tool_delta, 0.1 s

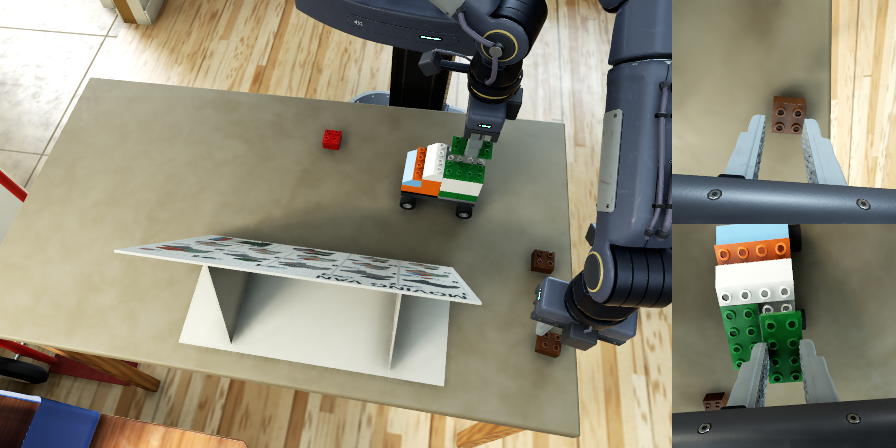R 184 638 477, 0 100 0, 22 0 97, 25. L 281 715 193, 0 100 1, 94 0 -34, 30. Base. Camera 773, -5 88 47, 100 5 0

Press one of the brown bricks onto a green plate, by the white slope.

R499500510500500500489 L496504511500499498500 B500500500
